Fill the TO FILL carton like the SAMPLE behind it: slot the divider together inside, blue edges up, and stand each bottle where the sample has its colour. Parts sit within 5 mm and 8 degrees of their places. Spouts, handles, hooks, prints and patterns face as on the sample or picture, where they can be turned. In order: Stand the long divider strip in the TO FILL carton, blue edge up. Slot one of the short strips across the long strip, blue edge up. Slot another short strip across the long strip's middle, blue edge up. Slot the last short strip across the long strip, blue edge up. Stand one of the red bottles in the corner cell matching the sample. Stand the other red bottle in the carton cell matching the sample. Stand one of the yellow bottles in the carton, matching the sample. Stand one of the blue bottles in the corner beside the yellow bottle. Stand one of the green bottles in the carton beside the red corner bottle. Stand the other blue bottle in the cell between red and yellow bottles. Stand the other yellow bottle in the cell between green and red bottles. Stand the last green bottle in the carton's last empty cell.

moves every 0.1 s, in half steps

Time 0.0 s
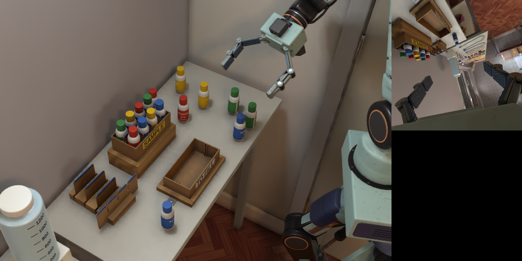C547 R535710485438548438569496428138e606614473

hold
hold
R497502500504496502500
R493506500512488506500
R488510501520482510500
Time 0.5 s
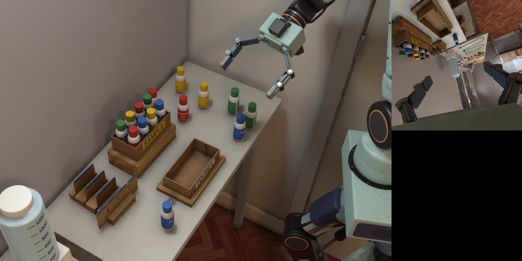C547 R534711485439549437572500430138e606614474

R486512501525474514500
R481516501530466518500e476506508
R474520502536460523500e469506505
R468520501542454527500e469508505
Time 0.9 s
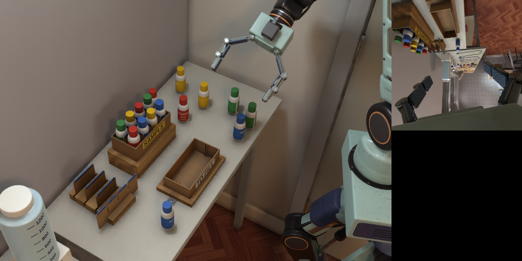C547 R530714485448556435585525453138e601615476

R464522501545446529500e466508505
R460524502548440532500e464510504
R453526500549434536500e460512502
R447526499549428541500e454514498
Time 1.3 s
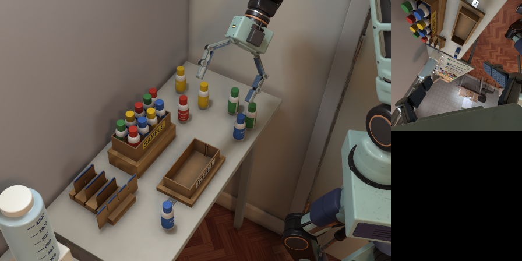C547 R521719485462567437584554507138e593618477

R442524498550424543500e452514495
R438522496548422542500e451514491
R433520492546418540500e451514486
R429518490545416542500e451514484
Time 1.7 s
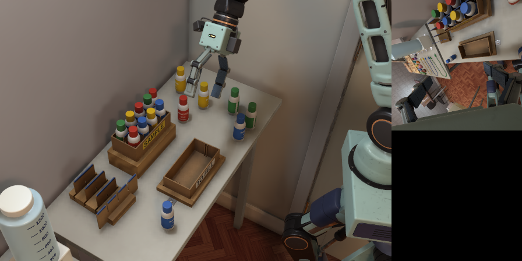C547 R507725484475579445539561569138e582621475

R428516486541418540500e453514480
R427514481540420538500e455514476
R428510478536422536500e460512475
R432506475533426533500e461512474
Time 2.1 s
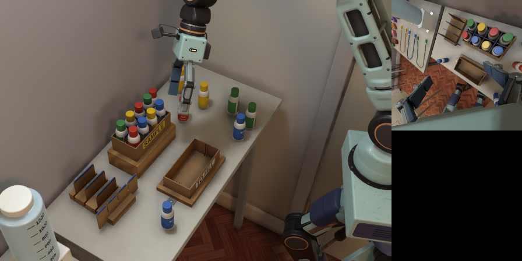C547 R491728480482588456472538588138e571625471

R435506475531432529500e466512473
R441504473528438524500e470512475
R448500476522446521500e475510476
R458498479517456517500e480506480
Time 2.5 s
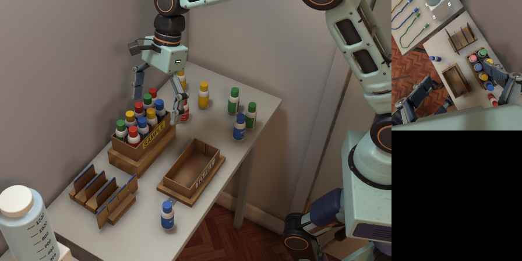C547 R478728474483593467428511569138e564628465

R467500482515466514500e485504483
R478500486510476510500e491504487
R487500492506486505500
R495500496
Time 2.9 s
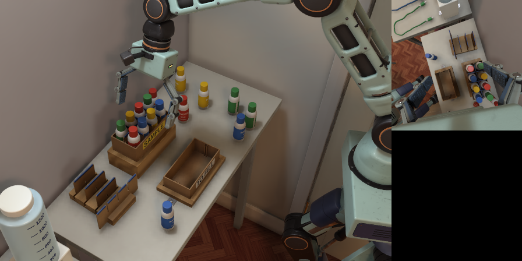C547 R473728471482594471416500554138e562629463

R499500498
hold
hold
R492516486497500502460
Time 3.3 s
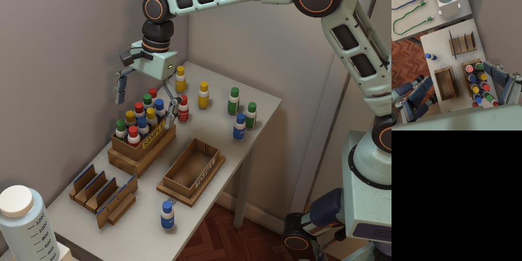C547 R472729471482594471416500554138e561629462

R483534470495500504460
R473554456492500506460
R466564446490502507460
R465570441487502507460
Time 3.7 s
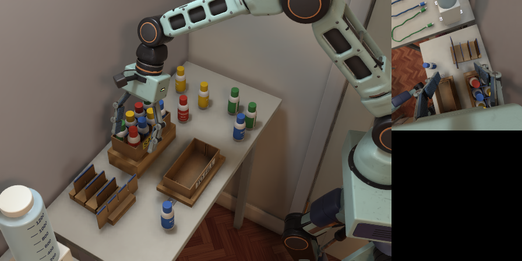C547 R466741460478591465416500554092e557633463

R463572438489502508460
R463572438489502508460
R467568440490502507460
R473554456492502506466
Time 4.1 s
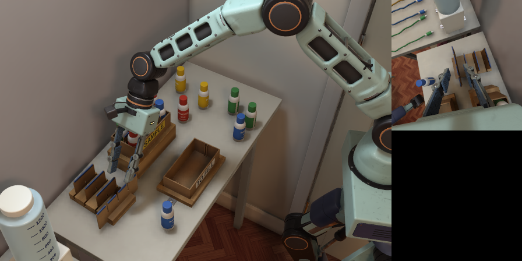C547 R459756447473587458417501555034e549642465

R481538467494500505500
R489518485
hold
hold
hold
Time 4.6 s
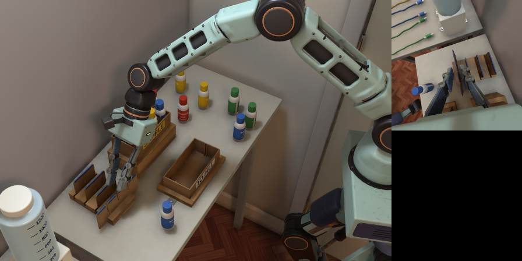C547 R457759444472586457417501555021e546646466

R500514497
R501530494500502500500
R501538494
R499536496
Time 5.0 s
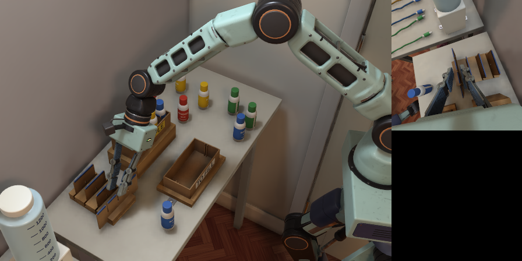C547 R457765443472586457417501556021e544648466

R500532497
R499524498
R499514498
hold
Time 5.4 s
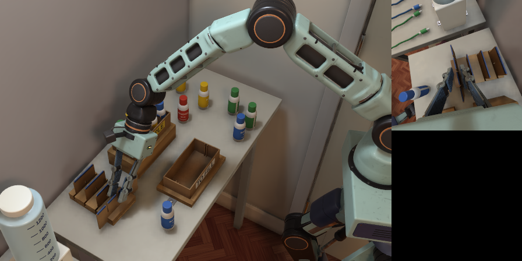C547 R457770442472586457417501556021e542652467

R500500500
hold
R500500500500500500478
hold
hold
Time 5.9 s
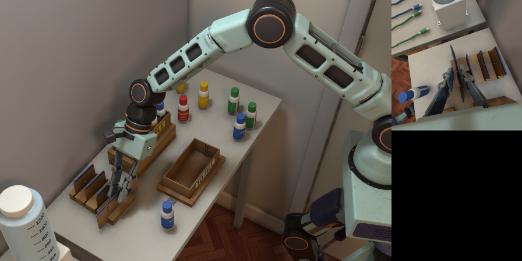C547 R457770442472586457417501556015e542652467

hold
hold
hold
hold
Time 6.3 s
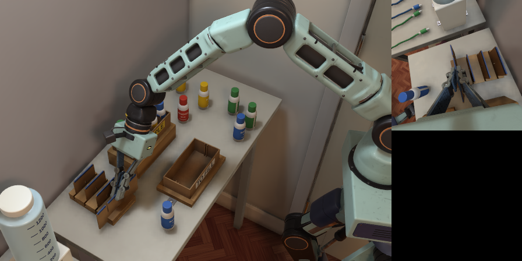C547 R457770442472586457417501556001e542652467

hold
hold
hold
R500472500
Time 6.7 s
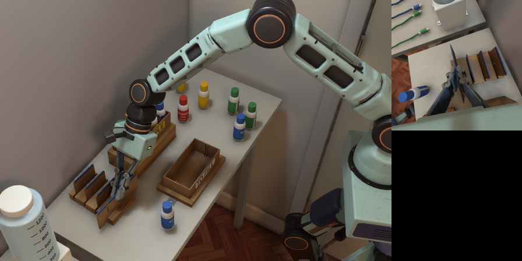C547 R457770442472586457417501556001e542652467

R504444502
R519432513
R538436525e540448501
R561458540497496500500e547450513
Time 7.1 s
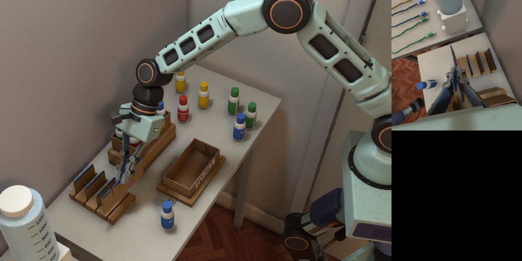C547 R462756446471585457417500556001e549642466

R581482550e547460528
R588494557499496498500e552464534
R588494557
R587496556499496498500
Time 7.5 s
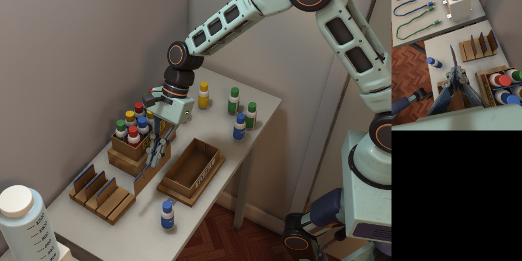C547 R481754459472585456416500554001e561633473

R587496556499494498500
R587496556
R583494554502496499500
R566496544
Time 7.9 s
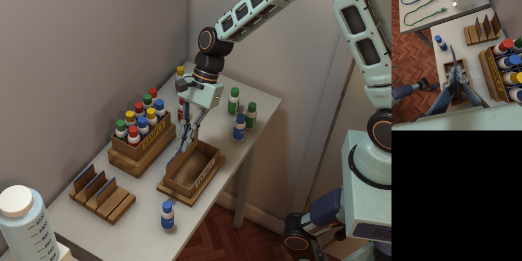C547 R500753471473586456414500551001e572628479

R547498530499496498500
R523500515
R508500504
hold
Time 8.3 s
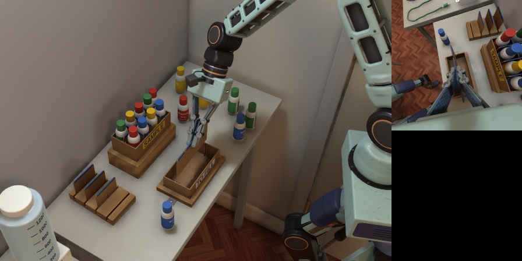C547 R504753474474585455413501550001e575627480

hold
R500516500
R500532500502502499500
R499534498
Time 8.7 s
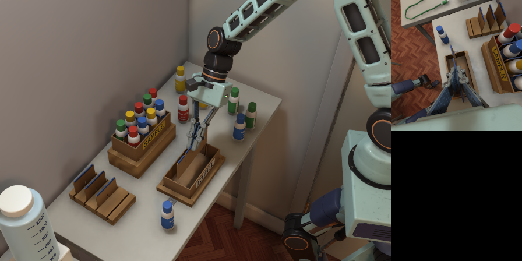C547 R504757474475586455414501550001e574628481

R499528498
R500530500501500502500
R501534502
R501542502
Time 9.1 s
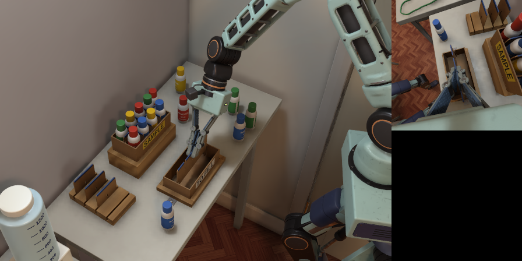C547 R505764473474586455414500550001e571632485

R500544500
R500538500
R500528500
R500514500
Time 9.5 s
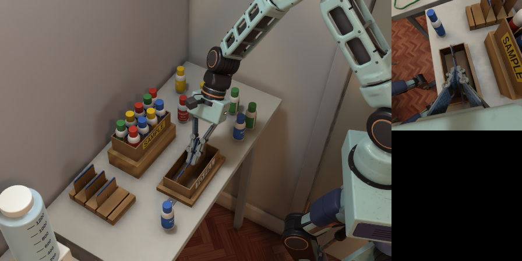C547 R504771473474586456414500551001e568637489

hold
hold
R500502500500500500512
hold
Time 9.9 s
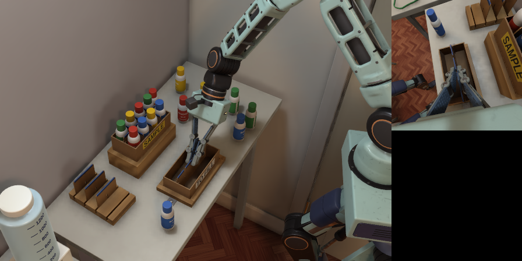C547 R505772474474586456414500551010e568637489

hold
R500500500
hold
hold
R500472500
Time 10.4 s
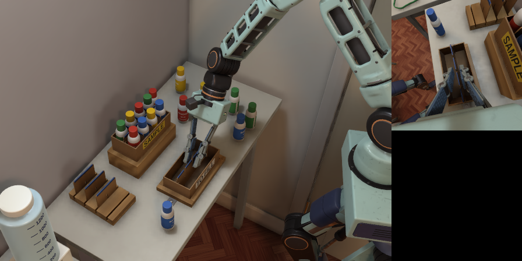C547 R505771473474586456414500551018e568637489

R496446498
R479442488503500498500
R456456477505500496500e484478447
R433474465506502495500
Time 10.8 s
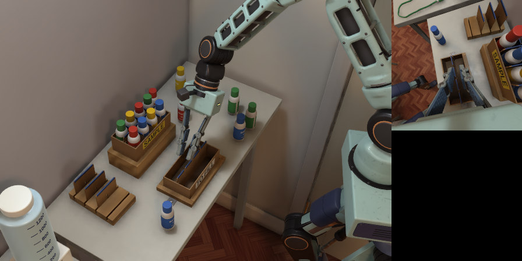C547 R498760470475587458414500551018e569631481

R418490458506502495500
R412498457506502495500
R410498457508502497500
R411498456508502497500
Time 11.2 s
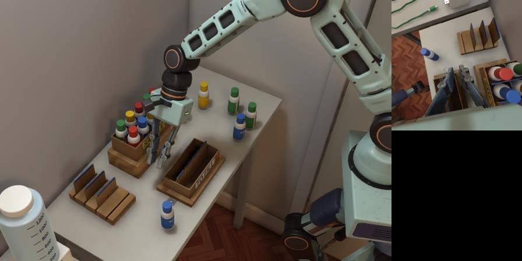C547 R479759460478590463415501552018e558635471

R413498454508502497500
R410498454506502498500
R411498456506504498500
R412498457508504497500
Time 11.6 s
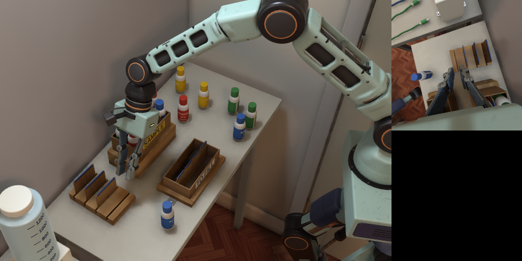C547 R459759450480592467416501554018e546643461

R418498458508502497500
R433500465
R454500477503502500500
R476498490
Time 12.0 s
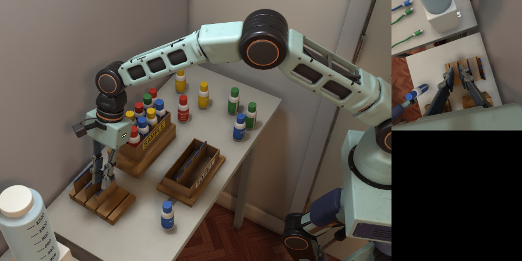C547 R446759444482594470416501554018e538654454

R492498496501500502500
hold
hold
R499516498500500500503
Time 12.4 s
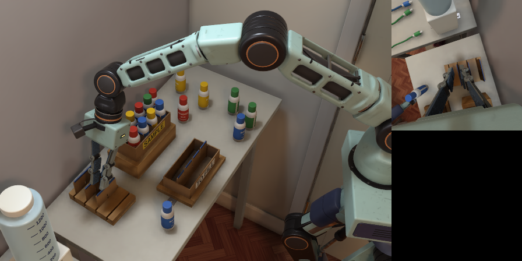C547 R446759443482594471416501554018e537654453

R496532495500498500503
R495542494500498500503
R496538495
R500534497e492516496
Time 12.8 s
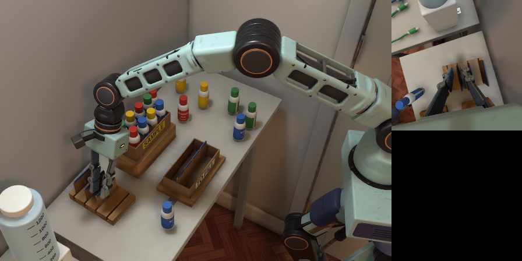C547 R445767442482594471416501554021e535659453

R499528498e495512494
R500516500
hold
hold
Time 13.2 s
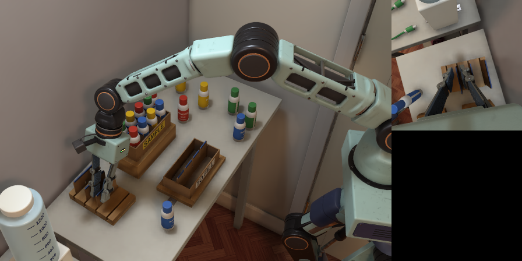C547 R445770442482594471416501554021e534661453

hold
R500500500500500500479
hold
hold
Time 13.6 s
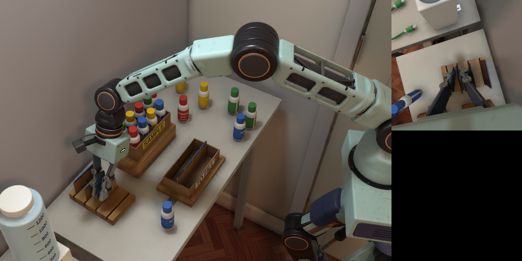C547 R445770442482594471416501554005e534661453

hold
hold
hold
R500472500
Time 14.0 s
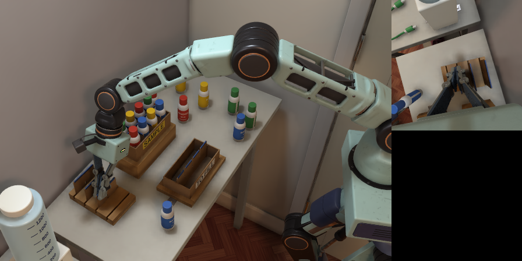C547 R445770442482594471416501554001e534661453

R500446500
R506434505500506500500
R514440509500514500500
R527450517500524500500
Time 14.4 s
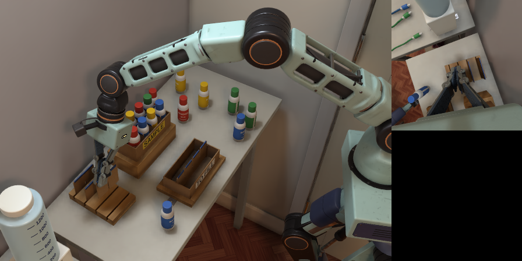C547 R447756444479594472420500560001e539652452

R538464525500532500500
R545480532500534500500
R549490536499536498500
R550494535499536498500
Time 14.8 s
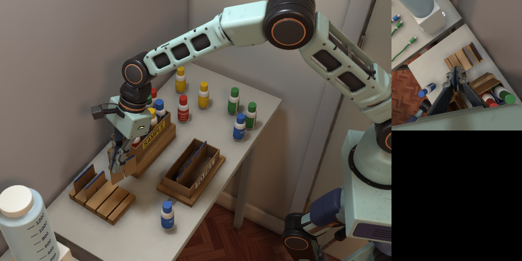C547 R457752451473594478439501579001e548639451

R550496535500536500500
R550496535502536499500
R552496534500536497500
R551496533499536498500
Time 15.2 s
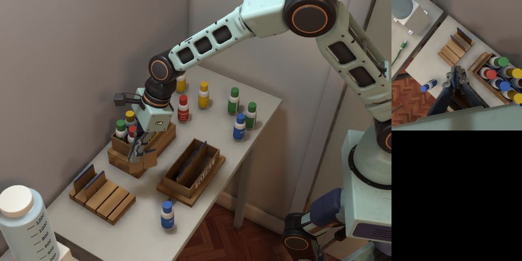C547 R469751458468594486463501593001e556630450

R549496534500534500500
R550496535502536499500
R549496534502536499500
R548496532502534499500
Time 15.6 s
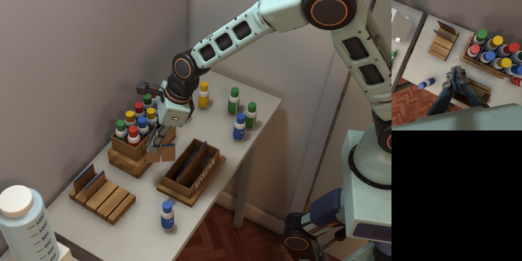C547 R480750466466594496489500599001e563624447

R549496534499534498500e524482478
R550496535499536498500e522484476
R549496534500536500500
R549498534502536499500
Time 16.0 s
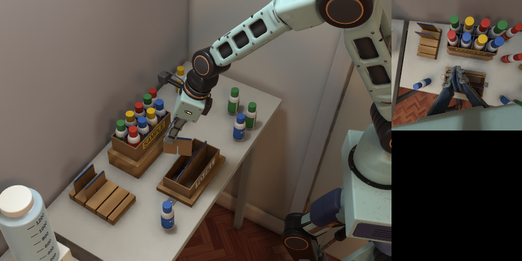C547 R491749474466594505516501599001e569620444

R550496535500536497500
R549496534499536498500
R547496535500536500500
R542498531502532499500
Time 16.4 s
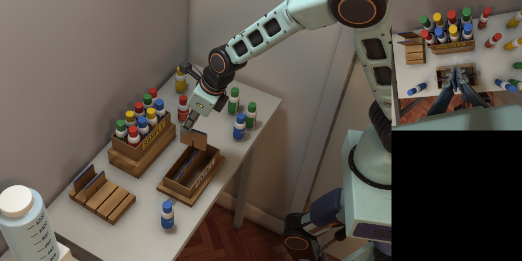C547 R501749482469594514542501591001e573618440

R535498524500526497500
R519500513502514499500
hold
R500500500500500500500
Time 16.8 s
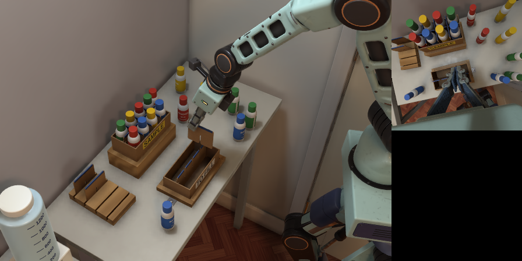C547 R505748484471594517550500587001e574617438

hold
hold
R498516501
R497532500
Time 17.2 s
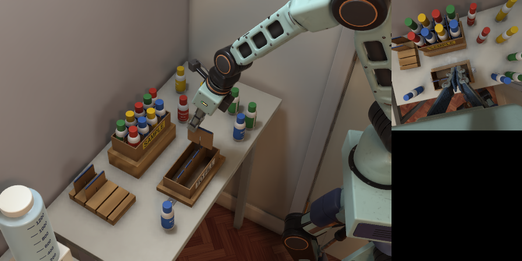C547 R505751484471594517550500587001e573618439

R497534500
R500526500
R502528499
R500534500
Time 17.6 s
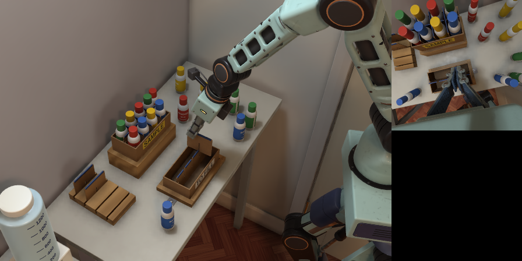C547 R505757484471594516550500587001e569620441

R500544500
R500550500
R500550500
R498546501
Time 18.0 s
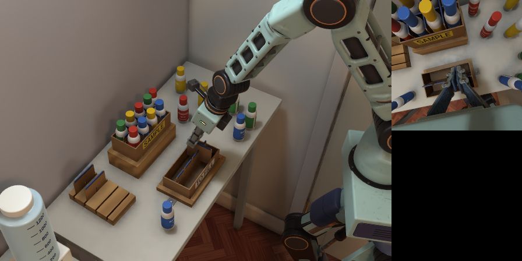C547 R505767484471594517550500586001e564624448

R498540501
R498528501
R500514500
hold
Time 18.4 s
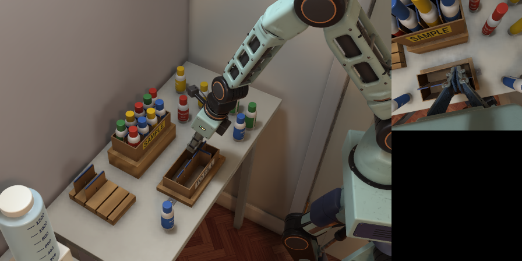C547 R505771484471594516550501587001e561627453

hold
R499506498500500500512
hold
R498504501
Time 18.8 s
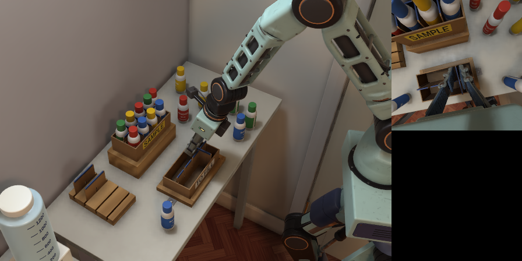C547 R505772484471594516550501587018e560627453

hold
hold
hold
R499474498
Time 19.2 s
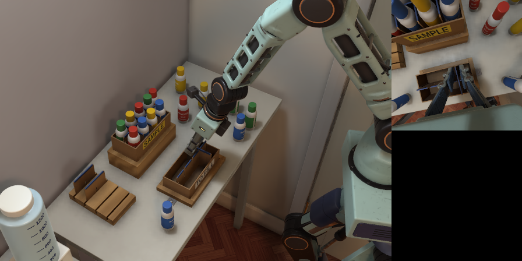C547 R505772484471594516550501586018e560627453

R496450495500498500500
R482460481501486502500
R462484468500474500500
R451496464500466500500
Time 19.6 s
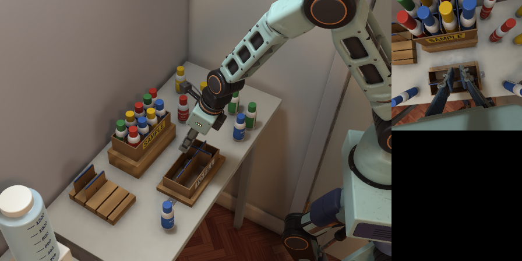C547 R499765479469594512538501592018e564624448

R451496456500464500500
R452494458500464500500
R452494458500462500500
R449494460500462500500
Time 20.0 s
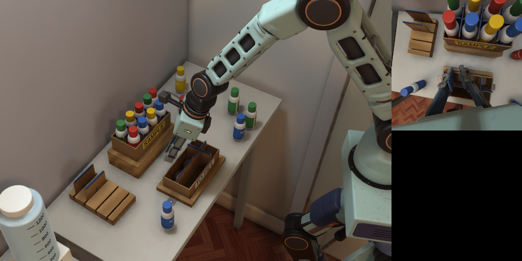C547 R489764470467594503511500599018e561626449

R449494463501464502500
R446494463500462503500
R445496465498462501500e478520511
R443494469500464500500e475522506
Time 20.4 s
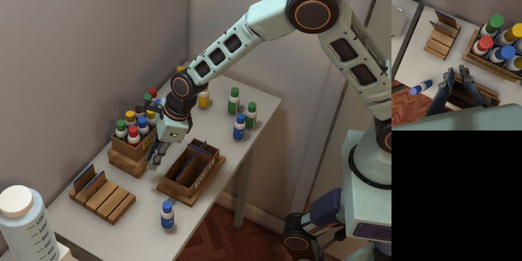C547 R477762462467594494482501598018e557630451

R443494469500464500500e474524512
R441494473498464501500e472528515
R441496476498462501500
R439496477500462500500
